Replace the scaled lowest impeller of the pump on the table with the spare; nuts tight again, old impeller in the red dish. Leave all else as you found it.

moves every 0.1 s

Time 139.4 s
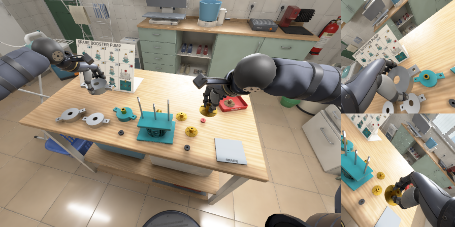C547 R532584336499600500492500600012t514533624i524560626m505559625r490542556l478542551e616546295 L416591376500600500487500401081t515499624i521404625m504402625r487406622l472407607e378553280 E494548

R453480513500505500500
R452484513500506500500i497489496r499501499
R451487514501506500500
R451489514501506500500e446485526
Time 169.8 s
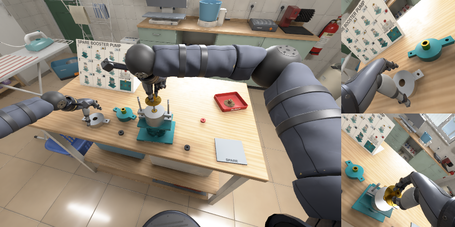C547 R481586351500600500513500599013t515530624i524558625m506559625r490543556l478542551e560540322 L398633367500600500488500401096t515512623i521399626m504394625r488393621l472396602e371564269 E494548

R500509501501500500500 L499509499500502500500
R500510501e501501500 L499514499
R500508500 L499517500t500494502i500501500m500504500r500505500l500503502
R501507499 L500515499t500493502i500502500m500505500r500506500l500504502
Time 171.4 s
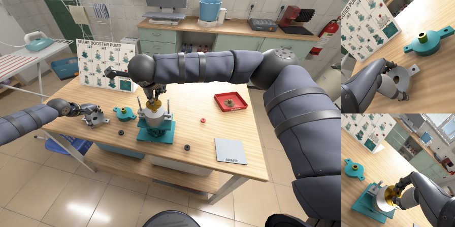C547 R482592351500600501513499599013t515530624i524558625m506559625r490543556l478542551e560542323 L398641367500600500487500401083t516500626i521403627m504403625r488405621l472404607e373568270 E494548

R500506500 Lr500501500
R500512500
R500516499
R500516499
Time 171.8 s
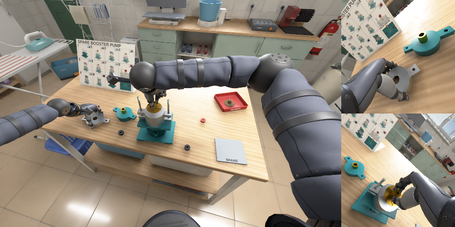C547 R481597351500600501513499599013t515530624i524558625m506559625r490543556l478542551e560545323 L398641367500600500487500401083t515500626i521403627m504403625r488405621l472404607e373568270 E494548

R500512500
R501509500t501515496i498491497m500495498
R501505500t500505499i499497499m500498499
Rt500499500i500501500m500501500
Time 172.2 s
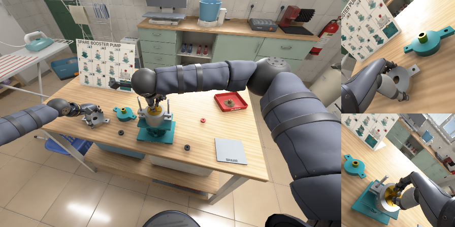C547 R482601351499600501513499599015t514529625i523558626m506559625r490543556l478542551e560547323 L398641367500600500487500401083t515500626i521403627m504403625r488405621l472404607e373568270 E494548

Rt501498500i500502500m500502500
Rt501497500i500503500m500503500 Lt499472500m501514500
Rt501496500i500504500m500504500
Rt500493500i500511500m500509500r500500503l500499501
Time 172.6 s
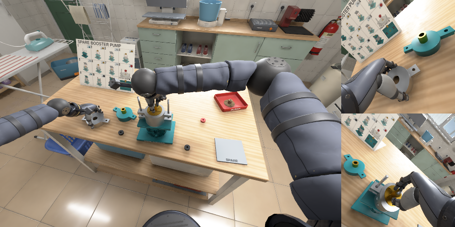C547 R482601351500600501513499599023t515525625i523562626m506563625r490543556l478541551e560547323 L398641367500600500487500401083t515500626i521403627m504403625r488405621l472404607e373568270 E494548

R500500499500499500500t500497500i500509500r500499504l500498505
Rr500498507l500499504
R500499500500500500500m501502500r500499504l500499503
R500494500r500501503l500500502 L500494500
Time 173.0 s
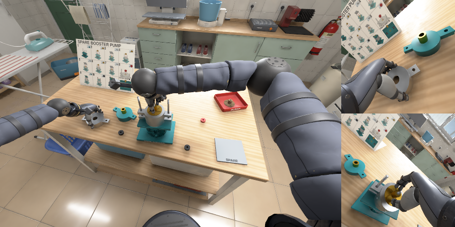C547 R481600351500600501512499599032t515523625i523570626m506570625r490541562l478540556e560547323 L398641367500600500487500401083t515500626i521403627m504403625r488405621l472404607e373568270 E494548

R500486500499500500500m500501500r500500502 L500486500
R501477501t500498500i500502500m500503500l501500502 L503473500e496485497
R502470502r500500502 L506461499
R508472509r500500502l500500502 L511452498
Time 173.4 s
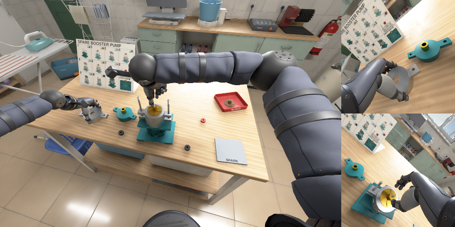C547 R482590352500600500512500599036t515522625i523572626m506573625r490541565l479540558e560543323 L399628367500600500487500401083t515500626i521403627m504403625r488405621l472404607e371563269 E494548

R516478519l500500502e513487497 L516451496
R527489527r500499501 L522452496
R536499532 L527454496
R542509531 L531457494
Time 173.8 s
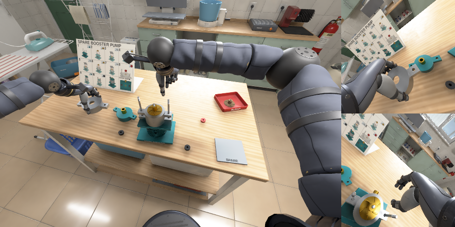C547 R495587365500600500512500599037t515521625i523572626m506573625r490541566l478540559e569541321 L409608365500600500487500401083t515500626i521403627m504403625r488405621l472404607e370556268 E494548

R545515526 L534459494
R545520518e536510491 L536462493e507485510
R545523513e536510489 L538463492e509483513
R545526508500501500500e536513487 L539466492e510484514
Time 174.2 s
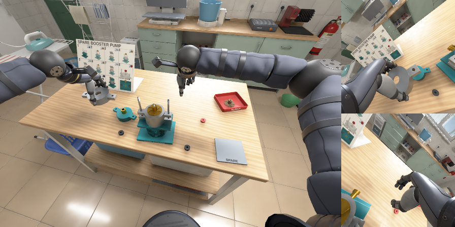C547 R512595372500600500512500599037t515521625i523572626m506573625r490541566l478540559e585546317 L423594362500600500487500401083t515500626i521403627m504403625r488405621l472404607e372550272 E494548

R545530503e535515485 L541468492e511485515
R543532499e534515483 L543470492e514485518
R540534496e532516482 L544471491e517484520
R537537493e528516482 L545474491e519485521
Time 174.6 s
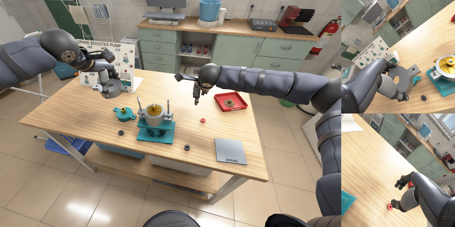C547 R532611372500600500513500599037t515521625i523572626m506573625r490541566l478540559e599553310 L444579358500600500487500401083t514500626i521403627m504403625r488405621l472404607e378543280 E494548

R534540491 L546477491e522485522
R527541491 L547480491e525483522
R520542492 L548483490
R513536494 L549488490
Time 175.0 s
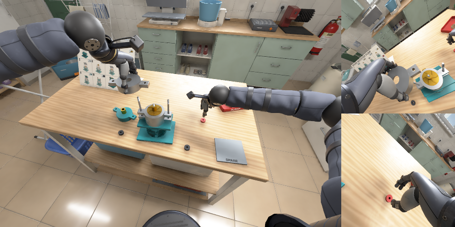C547 R543629368500600500513501599037t515521625i523572626m506573625r490541566l478540559e608560303 L464572354500600500487500401083t514500626i521403627m504403625r488405621l472404607e389537290 E494548

R506526497 L549494491
R501514499 L542503492
L533513493
L520518495e513503509
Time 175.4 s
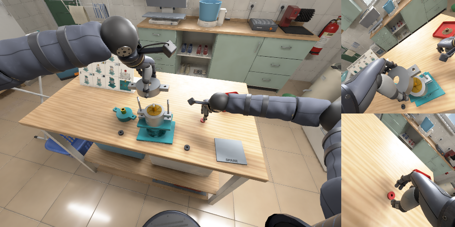C547 R544634368500600500513500599037t515521625i523572626m506573625r490541566l478540559e608563302 L481575351500600500486500401083t515500626i521403627m504403625r488405621l472404607e401535298 E494548

L508518498
L501512499
L500504499
hold
hold
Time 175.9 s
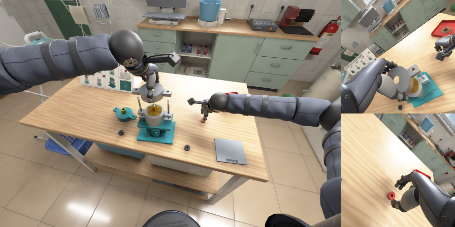C547 R544634368500600500513500599037t515521625i523572626m506573625r490541566l478540559e608564302 L483579350500600500487500401083t514500626i521403627m504403625r488405621l472404607e402537299 E494548

L501505499500499501500
L501511499501499502500
L501512499501500502500t500473500m501515500r499501501
L501510499500500502500
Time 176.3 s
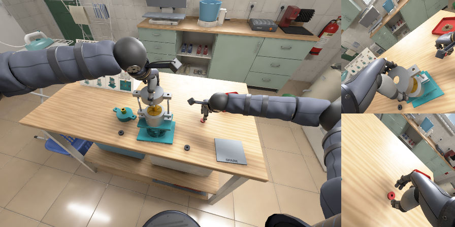C547 R544634368500600500513500599037t515521625i523572626m506573625r490541566l478540559e608564303 L483582350498600501487500401083t514500626i521403627m504403625r488405621l472404607e403538300 E494548

L501508499t500474500
L500506499m500514500r501500500
L500505499
L500504500
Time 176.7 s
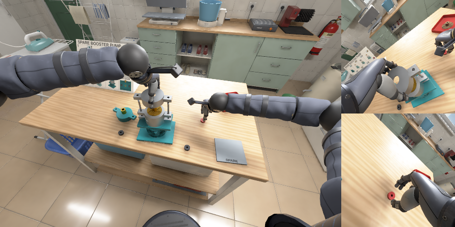C547 R544634368500600500513500599037t515521625i523572626m506573625r490541566l478540559e608563303 L483586350497600500488500401083t514501625i521403627m504403626r487405622l472404607e404540300 E494548

hold
L500500499
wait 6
L499499499
hold
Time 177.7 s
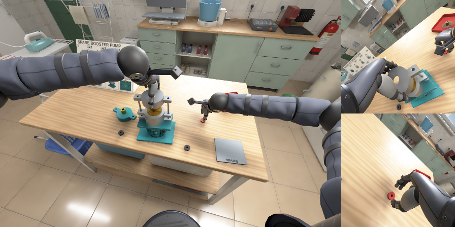C547 R544634368500600500513500599037t515521625i523572626m506573625r490541566l478540559e608563302 L483587350497600500488500401083t515501625i521403627m504403626r488405622l472404607e403540300 E494548

hold
hold
R500504499 L500506498t501479501i500510502m500513500
R501509499 L500513498t501482501i500508502m500512500
R501514500 L500520499t501485501i500508502m500511500
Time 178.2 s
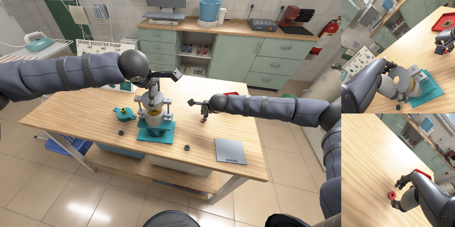C547 R544636368500600500513500599037t515521625i523572626m506573625r490541566l478540559e608564302 L483589350497600501487500401083t515500625i521402627m504403626r488405622l472404607e403542301 E494548

R501517500t500505500i500495500m500496500 L500523499t500487501e499511501
R500515499t500506500i500494500m500495500 L500522498t500487501i500507501m500509500e500508501
R500511499i500494500m500495500 L500517498t500488501
R500505499t500505500i500494500m500495500 L500512498t500488501i499505501
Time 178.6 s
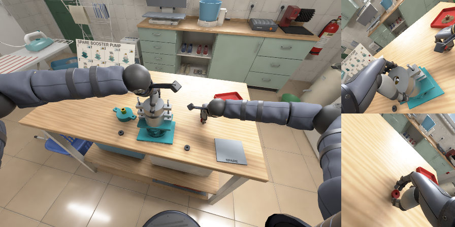C547 R544643368500600500513500599027t515526625i523567626m506569625r490541566l478540559e607567302 L483599350497600500487500401083t515502625i521403627m504403626r488405622l472404607e403546301 E494548

Rt500505500i500494500m500495500 L500510498t500492501i500503501m500507500
Rt500505500i500494500m500495500 L500505498500499500500t500497500i500501500m500503500
Rt500500499i500499500m500497500 Lt500501500i500501500m500499500r500499500l500499500
Rt501507498i499496499m500498499 Lt500502500i499500500m500498500r500497500l500498499
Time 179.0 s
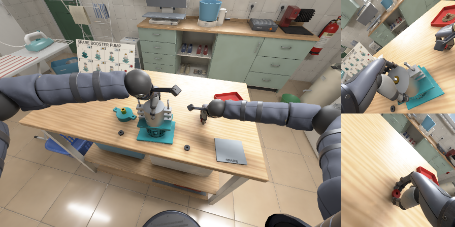C547 R544643368500600500513500599022t514527625i524563626m506565626r490541566l478540559e607568303 L483601350497600501488500401086t515503625i522401626m504402626r488405622l472404607e403547301 E494548

R500500499t502514496i499494497m500495497r500500497l501500498 Lt500503500i500498499m500497500r500496500l500497498
Rt502519495i499491497m500494497 Lt500503499m500496500r500495500l500496498
Rt502517495m500493497l501500497 Lt500506499i500496499m500494500r500492500l500493496
Rr500500497 Lt500506499i499495499r500492500
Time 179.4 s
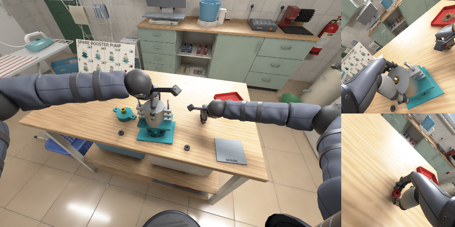C547 R544643368500600500513500599019t515529624i524563626m507565625r490540563l479540557e607568303 L483601350497600500488500401094t515507624i522399626m504398626r488399622l472399604e403547301 E494548

Rl500500498 Li499494498
Rr500500497l500500498 Lt500502499l500499500
L500500500i500499500
Rr500500497l500501498
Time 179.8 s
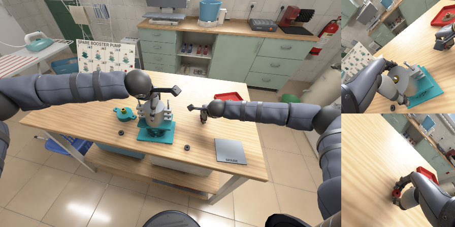C547 R544643368500600500513500599019t515530624i524563626m507565625r490540561l479540555e607568303 L483602350497600500488500401096t515511623i521393624m504395626r488393622l472395602e404547302 E494548

R500497500 L500498500
R500489500500498500500r500501497l500501498e502492500 L500491500500500499500
R497479500500494500500e505485499 L500483500500500498500
R488467501500486500500 L499475499500500498500
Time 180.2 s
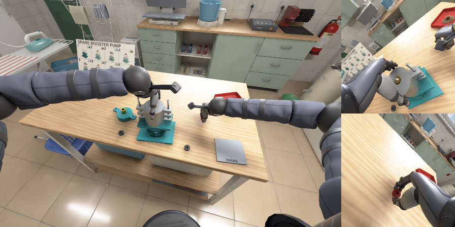C547 R544638368500600500509500600019t515530624i524563626m507565625r491541557l479541553e608564303 L483598350498600500488500401096t515512623i521394624m504395626r488393622l472396602e403546301 E494548

R479459501500479500500r499501499l500501498 L495473499500501498500
R472455501500476500500 L487479499499502499500
R467456500500474500500 L477489501499504500500
R463457499500474500500r500502499e491478508 L465499505500505500500e472501481
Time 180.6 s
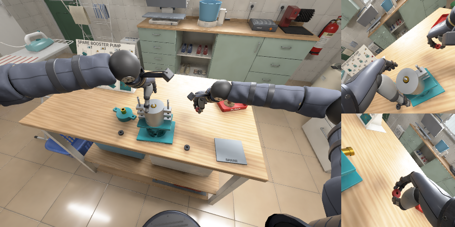C547 R532620368500600500474500597019t515530624i524563626m507565625r490542556l478542551e607556304 L478589350500600500485500401096t515512623i521394624m504395626r488393622l472396602e397543297 E494548

R461458497500474500500 L457508509500506499500e467506476
R461459495500474500500 L455514514500507499500
R461461493500474501500 L457519518500507500500
R461463492500474501500 L460522521500507500500
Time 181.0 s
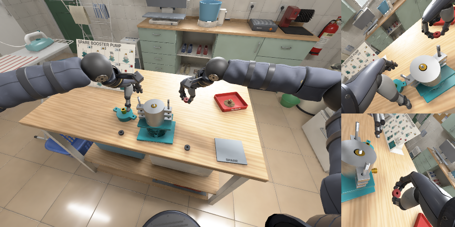C547 R516602366500600500439500579019t515530624i524563626m507565625r490543556l478542551e602548309 L459594356500600500475500403096t515512623i521394624m504395626r488393622l472396602e385547288 E494548

R461464490500474500500 L463525524500507500500
R460465487500473500500 L466527526501507500500
R458466484500473500500 L468529526501507500500
R458469481500474500500e470490513 L471532527500507500500e502513502
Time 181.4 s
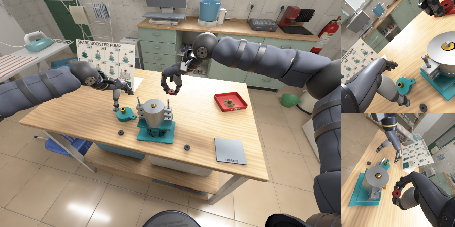C547 R498587361500600500413500549019t515530624i524563626m507565625r490543556l478542551e591544314 L444606367501600500465500406096t515512623i521394624m504395626r488393622l472396602e381554284 E494548

R460475479500476500500e470491512 L476534526500507500500e506514507
R466485480500480500500e474497510 L482535522501507500500e507517507
R475499483500484500500e479504508 L487534516501506500500
R486514489500488501500e489510505 L493527509501504501500
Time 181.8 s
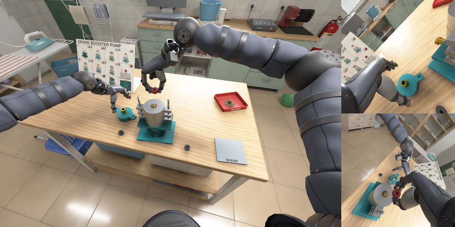C547 R484579353500600500403500523019t515530624i524563626m507565625r490543556l478542551e579542319 L436620376501600499456500410096t515512623i521394624m504395626r488393622l472396602e385561287 E494548

R494524495499493501500 L498517504501502501500
R499525498499497500500 L501507501
R501519499500499500500 L501501500500500500500
R501510500
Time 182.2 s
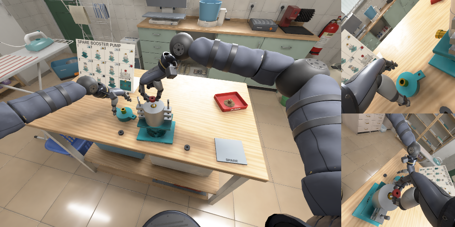C547 R481589351500600500401500513019t515530624i524563626m507565625r490543556l478542551e578547320 L435626377500600500454500411096t515512623i521394624m504395626r488393622l472396602e385563288 E494548

R500503500
hold
hold
hold
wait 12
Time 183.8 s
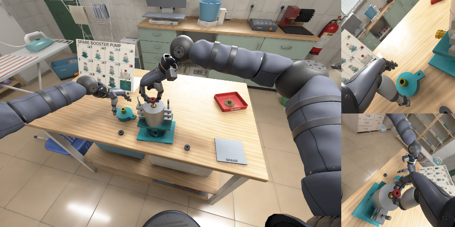C547 R481590351500600500401500513019t515530624i524563626m507565625r490543556l478542551e578548320 L435626377500600500454500411096t515512623i521394624m504395626r488393622l472396602e385563288 E494548

R501503499 L500508500
R502505499 L500517500
R502506500 L500526500
R501505500 L500531501t500490501i500507501m500503499r500504500l500502501
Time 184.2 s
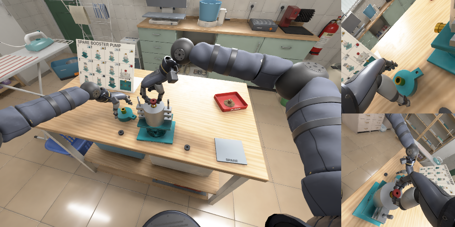C547 R482592351500600500401500513019t515530624i524563626m507565625r490543556l478542551e579549320 L435634378500600500454500411096t515511623i521394624m504395626r488393622l472396602e386566288 E494548

R500505500 L500528500i500508501m500504499r500505500l500503502
R500505500 L500519500t500490501i500508501m500504500
L500509500t500492500i500506500m500506500r500504500
R500501499 L500502500t500498500i500503500m500506500r500504500l500503502
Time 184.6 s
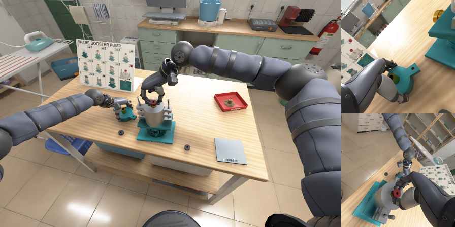C547 R482594351500600500401500513019t515530624i524563626m507565625r490543556l478542551e579550320 L435641378500600499454500411086t515502624i521403625m504400625r488399622l472399604e388571289 E494548

Li501500500r500504500l500504502
Lt500494501i500503501m500501500r500507500l500506503
Lt500487501i500507501m500502500r500507500l500506503
Lt500480501i499510502m500503501
